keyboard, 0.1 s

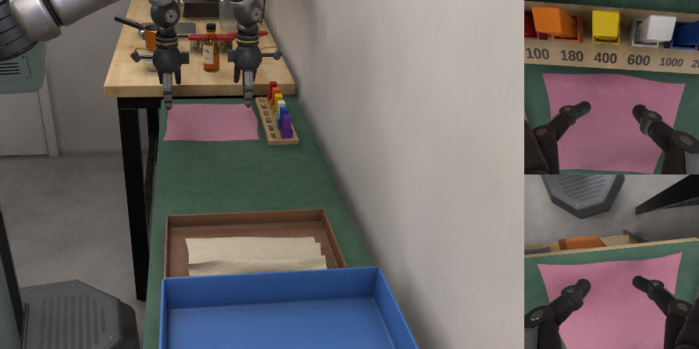R -237 597 1479, -1 100 0, -10 0 100, 51, tips 0 -35 145, 23 103 129, 0 34 147, -23 103 129. L -23 592 1500, 1 100 0, 11 0 -99, 51, tips 0 35 145, 23 -103 129, 0 -34 147, -23 -103 129. Base. Camera 664, 2 49 87, 100 -3 0

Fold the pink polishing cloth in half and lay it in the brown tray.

R> d1 f1 s1 L> f2
